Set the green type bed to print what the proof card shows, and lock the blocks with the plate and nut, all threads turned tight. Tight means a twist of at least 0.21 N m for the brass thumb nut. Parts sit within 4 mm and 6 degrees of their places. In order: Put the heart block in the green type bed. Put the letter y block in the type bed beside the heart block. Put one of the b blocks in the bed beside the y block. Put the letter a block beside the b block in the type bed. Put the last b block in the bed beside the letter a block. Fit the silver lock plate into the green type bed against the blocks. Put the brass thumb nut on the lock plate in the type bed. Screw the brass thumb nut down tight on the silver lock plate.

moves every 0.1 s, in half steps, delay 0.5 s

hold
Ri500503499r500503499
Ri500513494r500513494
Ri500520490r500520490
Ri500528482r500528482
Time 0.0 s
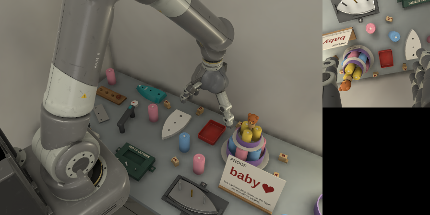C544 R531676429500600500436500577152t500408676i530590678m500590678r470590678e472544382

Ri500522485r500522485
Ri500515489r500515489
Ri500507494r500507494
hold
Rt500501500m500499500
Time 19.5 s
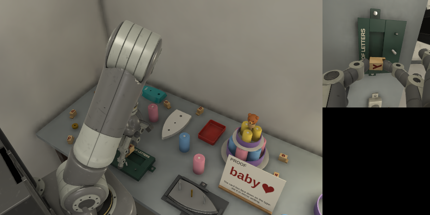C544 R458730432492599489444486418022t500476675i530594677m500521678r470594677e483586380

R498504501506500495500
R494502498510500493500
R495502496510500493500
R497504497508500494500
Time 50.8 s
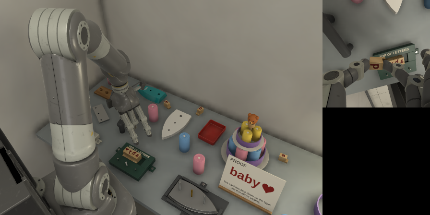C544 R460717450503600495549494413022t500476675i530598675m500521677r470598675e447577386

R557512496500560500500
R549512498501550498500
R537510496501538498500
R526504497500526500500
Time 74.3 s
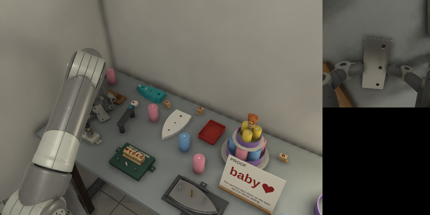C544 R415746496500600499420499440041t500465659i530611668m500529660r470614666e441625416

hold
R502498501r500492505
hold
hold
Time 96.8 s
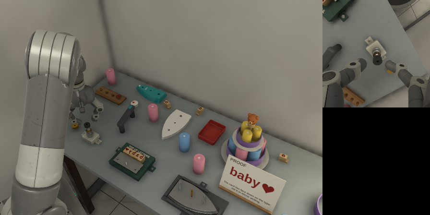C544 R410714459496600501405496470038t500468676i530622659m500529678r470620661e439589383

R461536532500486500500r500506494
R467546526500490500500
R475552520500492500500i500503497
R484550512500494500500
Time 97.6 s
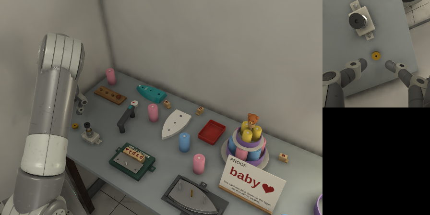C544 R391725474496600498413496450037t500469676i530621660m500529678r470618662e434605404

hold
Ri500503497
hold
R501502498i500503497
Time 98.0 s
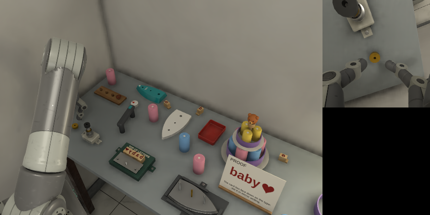C544 R389735475496600498415496448037t500469676i530621661m500529678r470619662e433609408

R500514500i500503497
R501526502i500506494
R501530502
R500526500t500504500m500495500
R501518498t500505500
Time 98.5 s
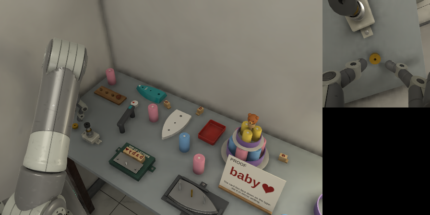C544 R389736475496600498415496448037t500469676i530618663m500529678r470619662e433609408

R501510498t500505500m500495500
R500504500t500505500m500494500
Rt500505500m500495500
Rt500505500m500494500
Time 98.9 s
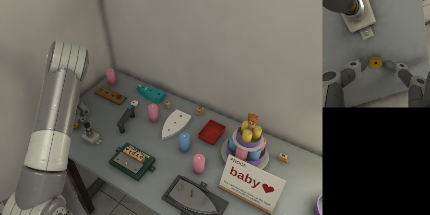C544 R389742476496600498415496448036t500469676i530619662m500529678r470619662e433612410

Rt500501500m500498499
R499502498t500506498i500504496m500490496r500504496
R499490498t500511496i500501500m500483493r500501500
R501472496t500515494i500496503m500478491r500496503
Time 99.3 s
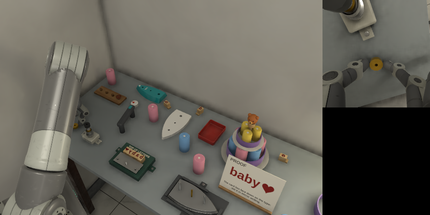C544 R389742476497600498415496448026t500474676i530619662m500522678r470619662e433613411

R504446495500500500500t500514495i500494505r500494505
R505426491t500514495i500492506r500492506
R510414480i500492505r500492505
R518412468i500494504r500494504
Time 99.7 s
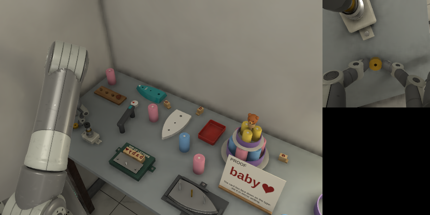C544 R389742476497600498415496448023t500474676i530618663m500520678r470618663e433612410

R530426448498498499500i500494503r500495503
R537444430i500493504r500493504
R545470419498498499500
R550490415498496499500i500493503
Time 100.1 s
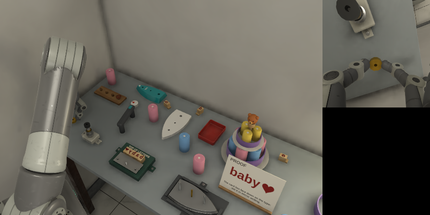C544 R390727473497600499415496448021t500475675i530610668m500520678r470610668e434604403

R554504414r500496502
R560510417499498502500i500496502r500496502
R567510422499498502500i500496502
R573510430498498499500
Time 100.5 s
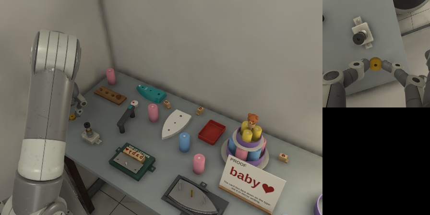C544 R398715459497600498415497447021t500475675i530603673m500520678r470603673e437591387

R579510438498498499500r500498501
R583510443498496499500
R588510449
R590512456498498499500
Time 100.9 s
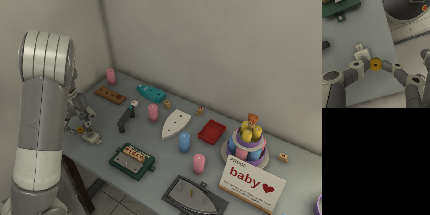C544 R412716441496600499417496445021t500475675i530597675m500520678r470599675e440583371

R591516460500498500500
R590522462500498500500
R577530466
R557538475499498498500
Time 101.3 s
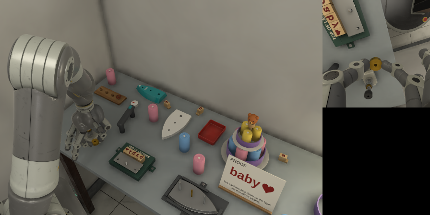C544 R432719427497600498418496443021t500475675i530595676m500520678r470597676e442580361

R535538487
R514534494
R502520499
hold
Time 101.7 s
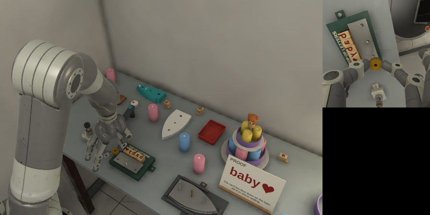C544 R450725420496600498419496442021t500475675i530595676m500520678r470597676e449581356

R500498500
hold
hold
hold
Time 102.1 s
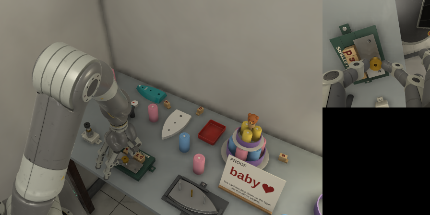C544 R454731418497600498419496441021t500475675i530595676m500520678r470597676e454584359

R500500500
R499502502
R499506502
R500508500
R500510500
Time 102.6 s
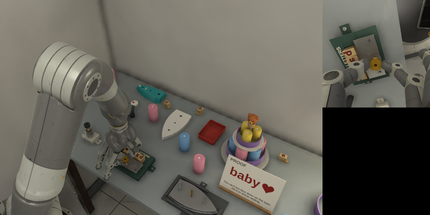C544 R454731418497600498419496441021t500475675i530595676m500520678r470597676e454584359

R500510500
R500510500
R500508500
hold
hold
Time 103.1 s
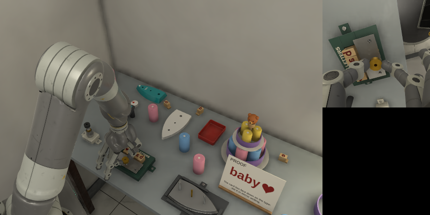C544 R454732419497600498419496441021t500475675i530595676m500520678r470597676e455584361

hold
R500500500500548500500
R500500500500598500500m500481493r500499500
R498500499501614498500
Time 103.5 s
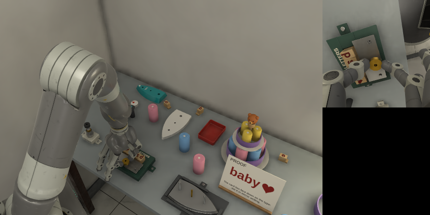C544 R454734419497600498419496441021t500475675i530595676m500520678r470597676e456585362

R499500498500614500500
R499500498500612500500t500513496r500498500
R498500499500610500500t500512496m500482493
R498500499500608500500
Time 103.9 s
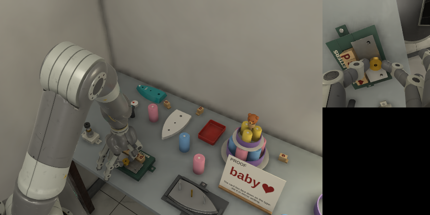C544 R454734419497600499404496474021t500475675i530595676m500520678r470597676e453584363

R499500498500608500500m500483494
R499500498500608500500t500511496m500484494
R498500499500610500500
R498502499500608500500
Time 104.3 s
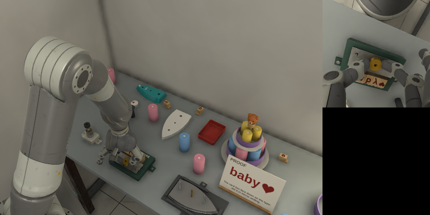C544 R454734419497600502412497547021t500475675i530595676m500520678r470595676e446582365

R498502499500606500500
R498500499498606499500
R498500499498608499500
R496502499500608500500
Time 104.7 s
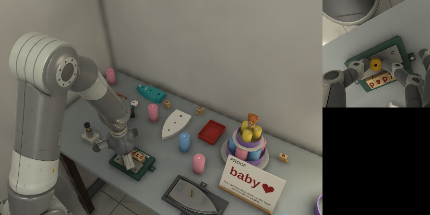C544 R454734419499600504476496597022t500475675i530595676m500520678r470594676e439581367

R496502499500608500500
R498502499500610500500t500511496m500482493
R498502499500612500500t500512496m500480493e465506521
R498500499500612500500m500480492
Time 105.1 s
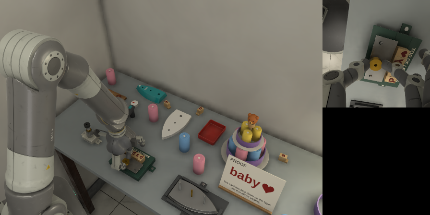C544 R454734419502600503554496584022t500475675i530595676m500520678r470594676e432581370

R498502501498614499500
R498502501498614499500
R498502501500614500500
R498502501500614500500
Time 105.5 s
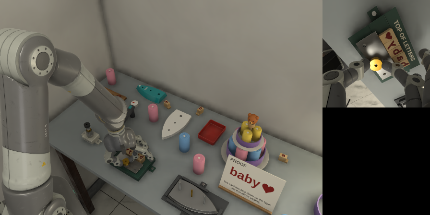C544 R454734419504600501600496504021t500476675i530595676m500520678r470594676e425581374

R500502500500614500500m500481493
R499502502500596500500
R499502502500552500500
hold
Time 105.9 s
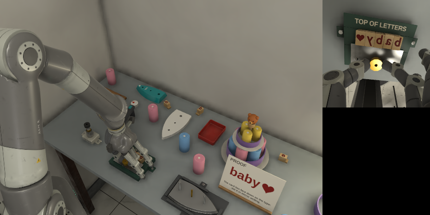C544 R454734419503600497575496434021t500476675i530595676m500521678r470594676e418583378

hold
R498500501t500509497m500484494
R498500501500490500500t500504499m500493498
R498498499500452500500t500499500m500501500
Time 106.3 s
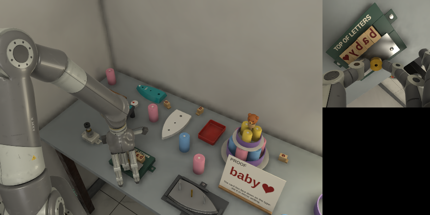C544 R454735419500600496507496400021t500476675i530595676m500521678r470594676e414585381

R498494499500412500500t500498500m500501500
R498492499500394500500t500497500m500502500
R500492500500390500500t500496500m500503500
R500496500499392502500t500493500i500512494m500506499r500512494
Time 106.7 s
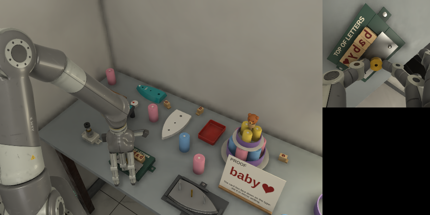C544 R454735419500600496509496400022t500476675i530595676m500521678r470594676e414585381

R500498500499392502500t500495500i500519489r500517491
R501500498500392500500i500523485m500504500r500521488
R499500498500394500500i500516489r500515490
R501500498500394500500i500512491r500512492
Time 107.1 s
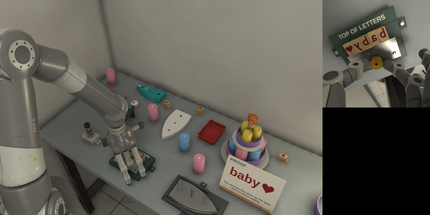C544 R454733419503600498574496432029t500473675i530595676m500525678r470594676e418582377

R501500498500392500500i500507494r500509493
R501500498499394502500i500505496r500506495
R500500500499398502500r500503497
R502500501500400500500
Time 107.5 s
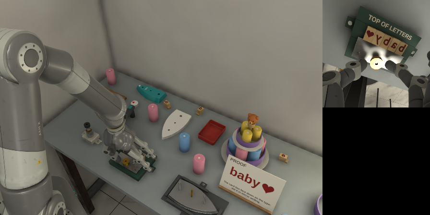C544 R453733419504600500600496508039t500468675i530617663m500530678r470614665e424581373

R501500498500398500500r500503497
R500498500500398500500r500503497
R502500501499398502500
R502500501499398502500r500503497
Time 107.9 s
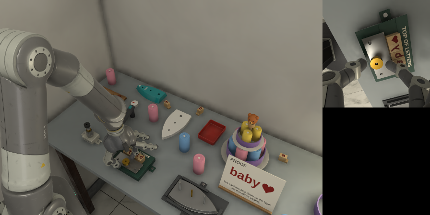C544 R454733419502600503563496578039t500468675i530625657m500530678r470620661e430580369

R502500501500398500500
R500500500500396500500r500503497
R500500500500394500500r500503497
R500502500499394502500r500506494
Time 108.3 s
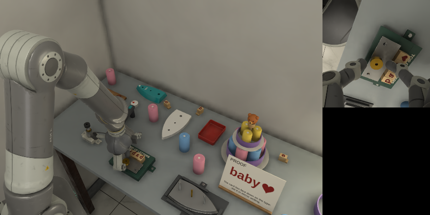C544 R454733419501600504499496600039t500468675i530625657m500530678r470620661e437580367

R500506500499394502500m500499500
R502508501500392500500t500504501m500495500
R502508501502394501500e527510500
R500506500500422500500t500504500m500495500
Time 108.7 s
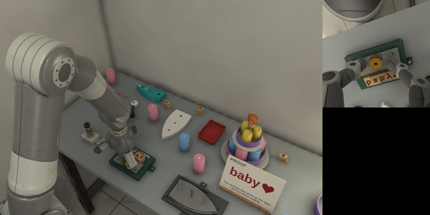C544 R454733419498600502421497561039t500468675i530625657m500530678r470618663e443581364

R500502500500466500500t500505500m500495500
Rt500502500m500499500
Rt500505499i500498501m500493498r500505496
Rt500503500i500499500m500498500r500506495
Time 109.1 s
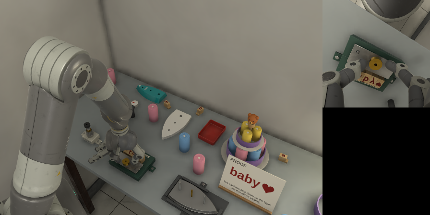C544 R454734419496600500401496484033t500470676i530625657m500527678r470619662e450584364

R498500499500532500500t500505498i500499501m500492497r500504496
R498500499500580500500t500510497i500494505m500485495r500498501
R499500498500606500500t500514495i500492506m500479492r500493506
R501500498500612500500i500492506r500492506
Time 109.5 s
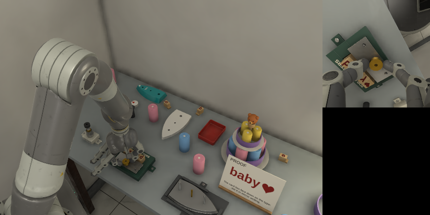C544 R454735419496600499405496469027t500473676i530625657m500523678r470619662e451584364

R501500498500612500500t500515495i500492506r500492506
R499498498500608500500t500514495i500492505m500480492r500492506
R499498498498606499500i500492505r500492505
R499500498498606499500i500492505r500492505
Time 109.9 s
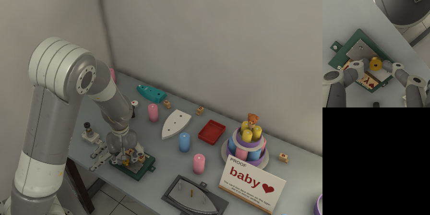C544 R454735419496600501402496518022t500475676i530619662m500520677r470620661e448583365

R499500498500606500500i500492505r500492505
R499498498500606500500i500492505r500492504
R499498498500606500500i500491504
R498500499500608500500
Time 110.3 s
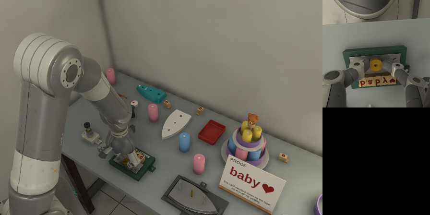C544 R454735419498600503440496580021t500476675i530610668m500520677r470612667e441581367

R496498499500608500500t500513495i500495502r500495502
R498498499498608499500
R498500499498610499500
R498498499500612500500
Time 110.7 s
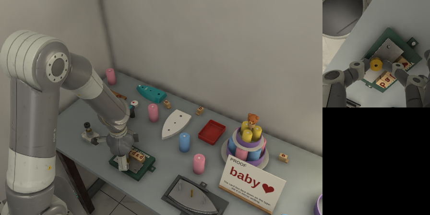C544 R454735419501600504526496596021t500476675i530600674m500520677r470600674e434581370

R498498499500610500500
R498498499500612500500
R498498501500616500500
R498498501498616499500
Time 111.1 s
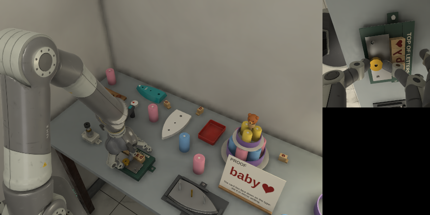C544 R454735419503600502584497554021t500476675i530595676m500520677r470596676e427581373

R499498502498616499500
R499498502501616498500
R500498500501616498500e461512520
R500498500500590500500t500506498m500490497
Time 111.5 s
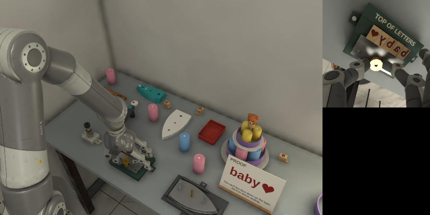C544 R454735419503600499592497461021t500476675i530595676m500521677r470595676e421582377

R499496502500544500500t500501500m500500501
R500494500500484500500t500498500m500501500
R498494499500430500500t500497500m500502499
R500494500500400500500t500496500m500503499
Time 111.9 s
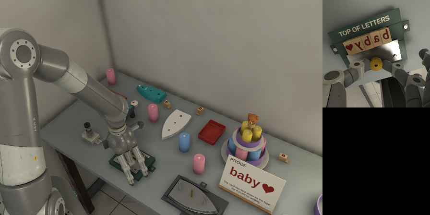C544 R454735419501600496527496404021t500476675i530595676m500520677r470595676e413585382

R500492500500392500500t500494500i500508496m500506500r500508496
R501492498500394500500i500519490m500506500r500516491
R499496498499394502500i500520489r500517490
R501500498499392502500i500519487m500502500r500516490
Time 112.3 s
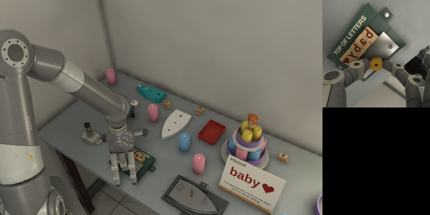C544 R454734419501600496523496403025t500475676i530595676m500523678r470595676e413584381

R500500500500392500500i500512490r500513491
R500500500500394500500i500509493r500510492
R501500498500394500500r500507494
R501500498499394502500i500503498r500505496
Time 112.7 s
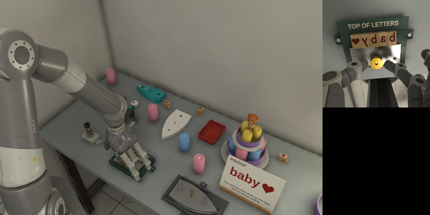C544 R454733419503600498591496459038t500469676i530611668m500530678r470608669e419582376

R501500498499394502500
R501500498499394502500
R500500500500396500500
R500498500500398500500
